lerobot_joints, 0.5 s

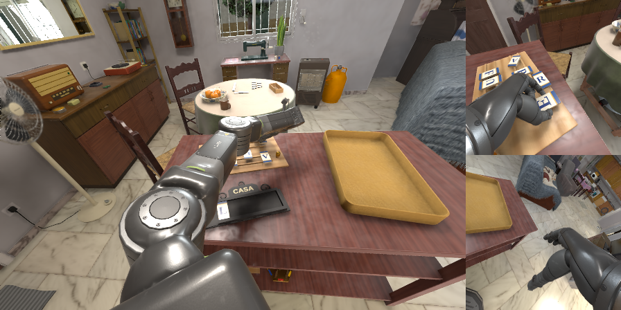R joints 120 32 -71 101 -97 104 -113, 463 -100 1186, -1 0 -100, 100 0 -1, 96, tips 15 -12 123, 21 106 124, 4 106 125, -13 107 122, -28 104 102. L joints 80 48 -85 41 44 -96 153, 519 665 839, 24 43 -87, 85 -52 -3, 20, tips 15 -23 124, 15 -72 125, 6 -44 65, -10 -41 58, -22 -41 53. Torso joints 241. Base. Head 62 38. Camera 79 78 1339, 32 70 -64, 88 -47 -8
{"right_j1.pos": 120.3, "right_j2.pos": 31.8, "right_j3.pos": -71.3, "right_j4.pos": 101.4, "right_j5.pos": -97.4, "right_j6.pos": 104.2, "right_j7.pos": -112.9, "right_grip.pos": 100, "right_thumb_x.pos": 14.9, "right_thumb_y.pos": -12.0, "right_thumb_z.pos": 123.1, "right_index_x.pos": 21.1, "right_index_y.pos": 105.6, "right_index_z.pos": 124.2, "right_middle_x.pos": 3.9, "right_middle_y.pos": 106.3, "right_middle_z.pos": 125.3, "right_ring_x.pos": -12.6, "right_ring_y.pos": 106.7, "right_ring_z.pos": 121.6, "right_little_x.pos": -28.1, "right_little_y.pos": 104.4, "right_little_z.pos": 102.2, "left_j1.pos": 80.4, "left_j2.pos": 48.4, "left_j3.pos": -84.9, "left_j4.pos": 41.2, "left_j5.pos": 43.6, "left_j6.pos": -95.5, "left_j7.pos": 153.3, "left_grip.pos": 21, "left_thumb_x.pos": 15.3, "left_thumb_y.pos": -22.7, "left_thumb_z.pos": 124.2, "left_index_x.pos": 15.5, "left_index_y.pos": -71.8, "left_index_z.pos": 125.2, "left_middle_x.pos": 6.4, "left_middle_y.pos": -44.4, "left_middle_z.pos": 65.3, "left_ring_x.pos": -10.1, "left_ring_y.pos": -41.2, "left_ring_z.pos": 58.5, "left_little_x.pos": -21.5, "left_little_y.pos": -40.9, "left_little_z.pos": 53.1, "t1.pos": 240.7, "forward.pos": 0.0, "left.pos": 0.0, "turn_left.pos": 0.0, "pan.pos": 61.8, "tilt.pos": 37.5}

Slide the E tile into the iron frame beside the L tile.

{"right_j1.pos": 120.2, "right_j2.pos": 31.9, "right_j3.pos": -71.3, "right_j4.pos": 101.5, "right_j5.pos": -97.4, "right_j6.pos": 104.1, "right_j7.pos": -112.9, "right_grip.pos": 100, "right_thumb_x.pos": 14.9, "right_thumb_y.pos": -12.0, "right_thumb_z.pos": 123.1, "right_index_x.pos": 21.1, "right_index_y.pos": 105.6, "right_index_z.pos": 124.3, "right_middle_x.pos": 3.9, "right_middle_y.pos": 106.3, "right_middle_z.pos": 125.3, "right_ring_x.pos": -12.6, "right_ring_y.pos": 106.7, "right_ring_z.pos": 121.6, "right_little_x.pos": -28.2, "right_little_y.pos": 104.3, "right_little_z.pos": 102.2, "left_j1.pos": 82.7, "left_j2.pos": 71.4, "left_j3.pos": -88.2, "left_j4.pos": 83.5, "left_j5.pos": 42.3, "left_j6.pos": -96.2, "left_j7.pos": 152.7, "left_grip.pos": 6, "left_thumb_x.pos": 16.2, "left_thumb_y.pos": -30.5, "left_thumb_z.pos": 123.0, "left_index_x.pos": 16.2, "left_index_y.pos": -63.9, "left_index_z.pos": 123.9, "left_middle_x.pos": 6.3, "left_middle_y.pos": -44.3, "left_middle_z.pos": 64.9, "left_ring_x.pos": -10.0, "left_ring_y.pos": -42.8, "left_ring_z.pos": 57.5, "left_little_x.pos": -21.7, "left_little_y.pos": -40.9, "left_little_z.pos": 52.1, "t1.pos": 241.2, "forward.pos": 0.1, "left.pos": 0.1, "turn_left.pos": 0.0, "pan.pos": 61.6, "tilt.pos": 37.5}
